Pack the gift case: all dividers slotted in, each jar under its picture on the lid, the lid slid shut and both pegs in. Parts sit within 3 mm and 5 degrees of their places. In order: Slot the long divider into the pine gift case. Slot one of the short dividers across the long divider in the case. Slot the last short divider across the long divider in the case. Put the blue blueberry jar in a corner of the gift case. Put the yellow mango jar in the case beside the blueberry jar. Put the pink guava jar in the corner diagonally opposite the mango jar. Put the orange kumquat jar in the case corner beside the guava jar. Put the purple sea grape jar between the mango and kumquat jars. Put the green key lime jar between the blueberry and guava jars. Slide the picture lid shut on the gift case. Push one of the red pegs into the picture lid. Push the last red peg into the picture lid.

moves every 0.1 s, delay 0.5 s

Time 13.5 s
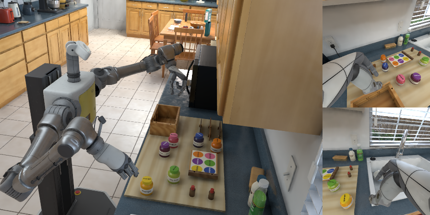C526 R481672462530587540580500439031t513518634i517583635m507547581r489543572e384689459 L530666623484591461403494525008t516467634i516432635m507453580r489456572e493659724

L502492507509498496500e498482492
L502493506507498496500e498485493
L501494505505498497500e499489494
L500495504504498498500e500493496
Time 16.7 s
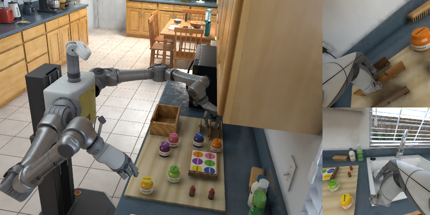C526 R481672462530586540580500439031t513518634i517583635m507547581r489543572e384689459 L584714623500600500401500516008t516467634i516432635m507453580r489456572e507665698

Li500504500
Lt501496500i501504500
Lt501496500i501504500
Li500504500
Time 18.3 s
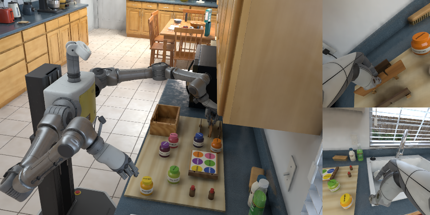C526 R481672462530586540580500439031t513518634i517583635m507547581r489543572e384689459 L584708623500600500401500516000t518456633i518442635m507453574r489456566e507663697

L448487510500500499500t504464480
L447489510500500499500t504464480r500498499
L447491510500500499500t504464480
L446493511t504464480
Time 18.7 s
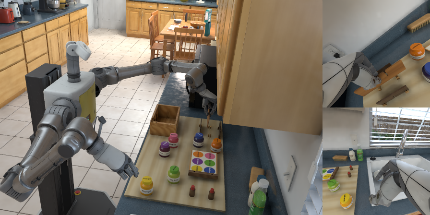C526 R482672462530586540580500439031t513518634i517583635m507547581r489543572e384689459 L577694624502600499401502516000t518456633i518442635m507452570r489455562e505655701

L445496511500501499500t504464480
L446499511t504464481
L447501510500500499500t504464481
L451502509t504464480
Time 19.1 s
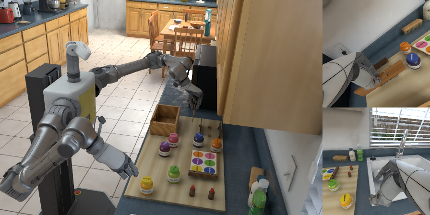C526 R481672462530586540580500439031t513518634i517583635m507547581r489543572e384689459 L555688627505600499401505516000t518456633i518442635m507451568r489453560e499650713

L462502508500500500500t504464480
L475501506t504464480
L487501503t504464481
Lt504464481
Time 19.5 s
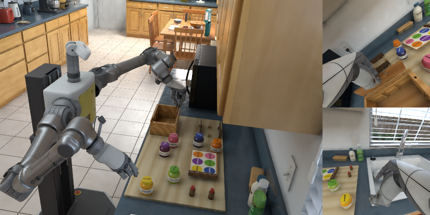C526 R481672462530586540580500439031t513518634i517583635m507547581r489543572e384689459 L533687631508600499402508516000t518456634i518442635m507451568r489453560e493646721

Lt504464481
Lt504464481
Lt504464480
L499501502500500499500t504464480
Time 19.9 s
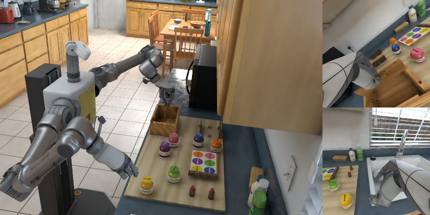C526 R481672462530586540580500439031t513518634i517583635m507547581r489543572e384689459 L519688633509600499402509516000t518456634i518442635m507451568r489453560e489644725

L499504502500500498500t504464480
L499508502t504464481
L499510501499500499500t504465481
L499509502t504465480
L499507503t504464480
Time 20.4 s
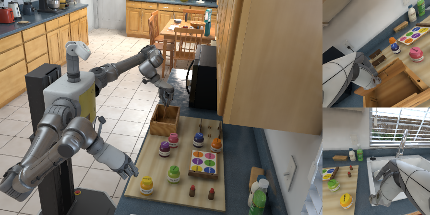C526 R481672462530586540580500439031t513518634i517583635m507547581r489543572e384689459 L519688632508600499402508516000t518456634i518442635m507451568r489453560e489644725

L499504503t504465481
L500502503t504465481
L500504502t504465481
L499507502t504465481
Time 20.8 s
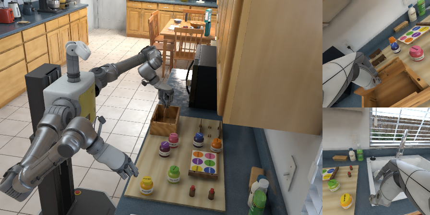C526 R481672462530586540580500439031t513518634i517583635m507547581r489543572e384689459 L519691633510599499402510516000t518456634i518442635m507451568r489453560e490645725

L499510501t504465481
L499512501t504465481
L499514501t504465481
L499515501t503465481
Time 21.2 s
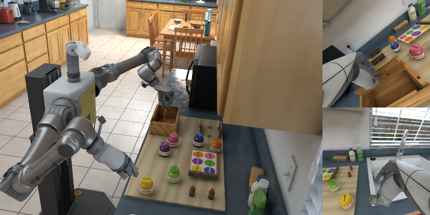C526 R481672462530586540580500439031t513518634i517583635m507547581r489543572e384689459 L519693633511599498402511516000t518456633i518442635m507451568r489453560e489646726

L499515501t503465481
L499512501t503465481
L499507501t503465481
Lt503465480i508536477
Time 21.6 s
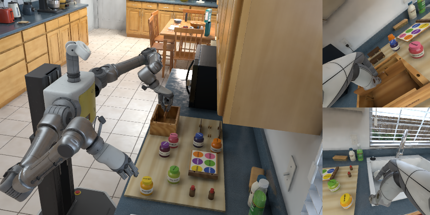C526 R481672462530586540580500439031t513518634i517583635m507547581r489543572e384689459 L519698633510599498402511516000t518456633i518442635m507451568r489453560e490649726

Lt503465480
Lt503465481
Lt503465481
Lt503465481
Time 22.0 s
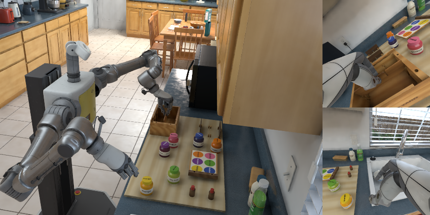C526 R481672462530586540580500439031t513518634i517583635m507547581r489543572e384689459 L519704633511599498402511516000t518456633i518442635m507451568r489453560e491652726

L499499502t503465481
Lt503465481
Lt503465481
Lt503465481
Lt503465481
Lt503465481
L499504501t503465481
L499512501t503465481
L499518501t503465481
L500519501t503465481
L499514502t501481492i504520491
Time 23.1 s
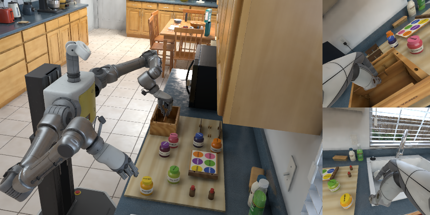C526 R481672462530586540580500439031t513518634i517583635m507547581r489543572e384689459 L519705633511599498402511516000t518456633i518442635m507451568r489453560e491652726

L499506502t500499500i500501500
Lt500501500i500499500
hold
Lt500500499i500500499
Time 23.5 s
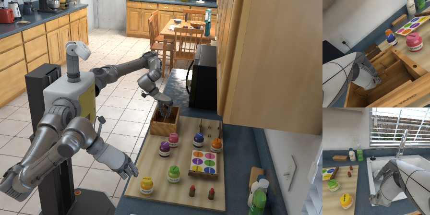C526 R481672462530586540580500439031t513518634i517583635m507547581r489543572e384689459 L519709633511599498402511516000t518456633i518442635m507451568r489453560e491655726

R499499502 Lt500501499i500500499
Lt499504500i499496500m500500501
Lt499506500i499494500m500499504r500502505
Lt499505501m500501507
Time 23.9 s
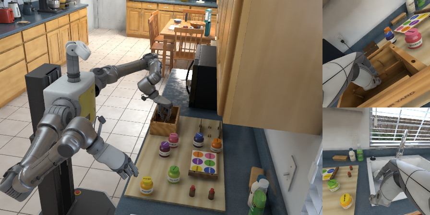C526 R481672462531586540580500439031t513518634i517583635m507547581r489543572e384689459 L519713633511599498402511516000t517457634i517440636m507451568r489453560e492657726

Li500498501m500501504r500501506
Lm500502505r500501506
Li500501500m500502504r500501505
Lm500501504r500501504
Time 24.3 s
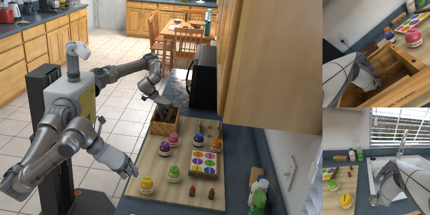C526 R481672462530586540580500439031t513518634i517583635m507547581r489543572e384689459 L519713634511599498402511516000t517459633i517439635m507451568r489453560e492657726

hold
Lm500499502
L499491501
L499477501
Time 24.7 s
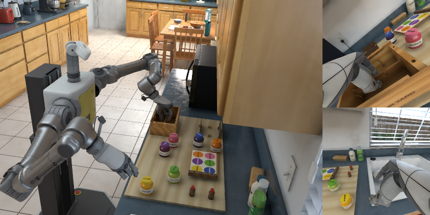C526 R481672462530586540580500439031t513518634i517583635m507547581r489543572e384689459 L519713634511599498402511516005t516465634i517434636m507453575r489455568e492657726

L501463500t499503500i499496500
L506453499
L518461496500500501500
L536479491501500502500i500499500
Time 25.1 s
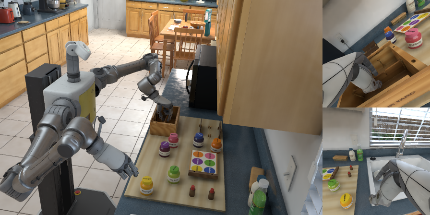C526 R481672462530586540580500439031t513518634i517583635m507547581r489543572e384689459 L519713634511599498402511516004t516465634i517435635m507453579r489456571e492657726

L550494488501500503500
L554500487500500503500
L553502487500500503500
L552504487500500502500
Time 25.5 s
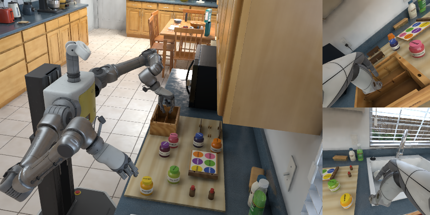C526 R481672462531586540580500439031t513518634i517583635m507547581r489543572e384689459 L521697633511599498402511516009t516467634i516432635m507453580r489456571e490650726

L551508488500500502500
L549515489500500502500
L541518490
L530517493500500500500
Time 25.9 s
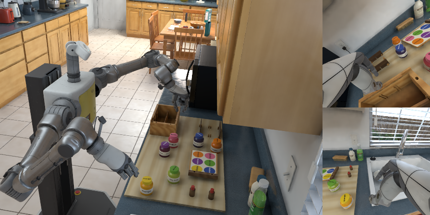C526 R482672462530587540580500439031t513518634i517583635m507547581r489543572e384689459 L542694628505600499401505516009t516468634i517432635m507453580r489456571e495650720

L517512497
L506506500
hold
hold
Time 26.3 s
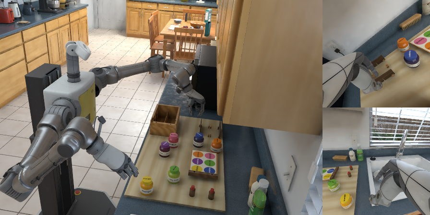C526 R481672462531587540580500439031t513518634i517583635m507547581r489543572e383689459 L563698623500600500401500516009t516468634i517432635m507453580r489456571e501655709

hold
L500512501
L500524502
L500527502
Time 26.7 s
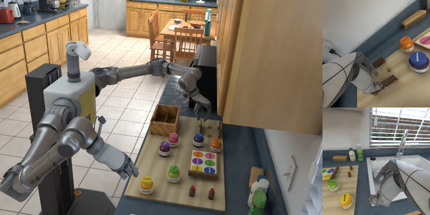C526 R481672462530586540580500439031t513518634i517583635m507547581r489543572e383689459 L570703622500600500401500516009t516468634i517432635m507453580r489456571e504658704

L499522501
L499513501
hold
L499499502499499500500
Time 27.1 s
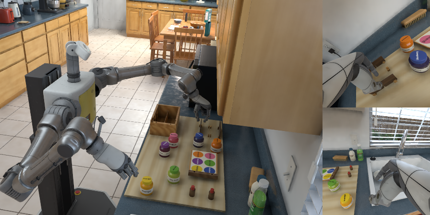C526 R481672462531586540580500439031t513518634i517583635m507547581r489543572e383689459 L570706622500600500401500516009t516468634i517432635m507453580r489456571e504659704

Lt500498500i500501500
L499499501t501495500i500504500
hold
Lt501495500i501504500
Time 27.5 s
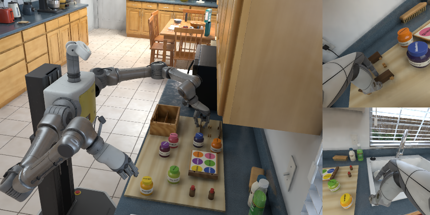C526 R481672462530586540580500439031t513518634i517583635m507547581r489543572e383689459 L570714622500600500401500516009t516468634i517432635m507453580r489456571e504663704

Lt501496500i501504500
Lt501496500i501504500
Lt501496500i500504500
Lt501496500i500504500
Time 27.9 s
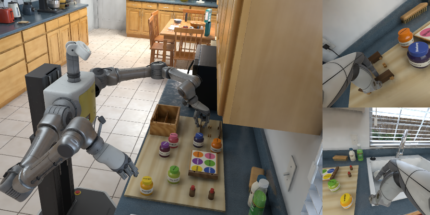C526 R481672462530586540580500439031t513518634i517583635m507547581r489543572e383689459 L570714622500600499401500515005t516464634i517434635m507453580r489456571e504664705

Lt501496500i500505500
Lt500493497i501507497r500500499
Lt502479491i504522490m500500497r500500497
Lt504466482i507533480
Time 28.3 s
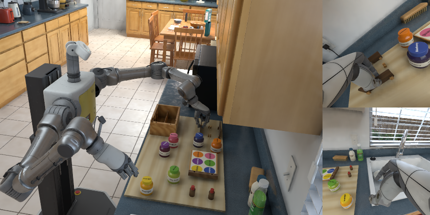C526 R481672462530586540580500439031t513518634i517583635m507547581r489543572e383689459 L570714622500600499401500515000t517459634i518439635m507453580r489456571e504664705

L499498501t504463480i507536478m500500496r500500497
L499490501t505464480m500500497r500500497
L499479501t504464480m500500497r500500497
L499469502t504464480m500500497r500500497
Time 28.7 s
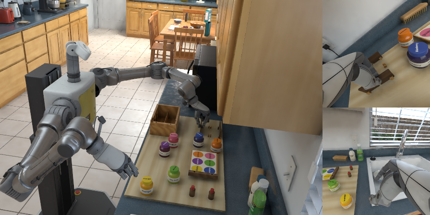C526 R481672462530586540580500439031t513518634i517583635m507547581r489543572e383689459 L570714622500600499401500515000t517457634i518441636m507453580r489456571e504663705

L498463502t504464480m500500497r500499497
L494465503501496500500t504464480m500500497r500499497
L490469505501492500500t504464480m500500497r500499497
L486478506501487500500t504464480m500500497
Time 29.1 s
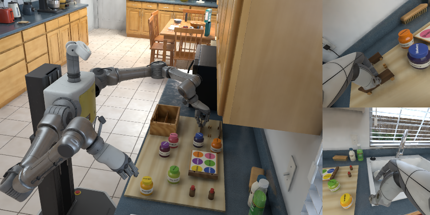C526 R481672462530586540580500439031t513518634i517583635m507547581r489543572e383689459 L570711622500600499401500515000t518455633i518442635m507453575r489456567e504663704

L484485508501483500500t504464480m500499498r500499498
L482489508502481499500t504464480m500499498
L482490509502480499500t504464480r500499499
L480491509502480500500t504464480
